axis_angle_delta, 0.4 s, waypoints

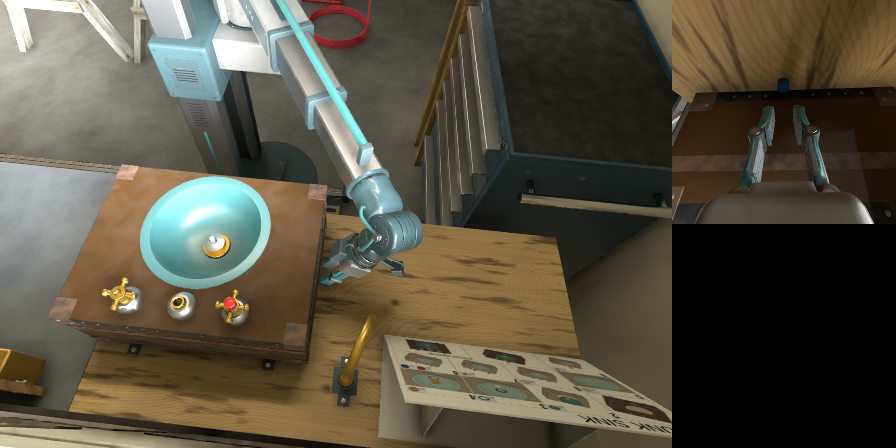R 338 -659 67, -47 0 -88, 0 -100 -1, 25. Camera 362 -970 823, -3 49 -87, 99 11 3

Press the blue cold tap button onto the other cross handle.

position: 0.1 0.1 -1.7; rotation: 0.01 -0.01 -1.00 0.2
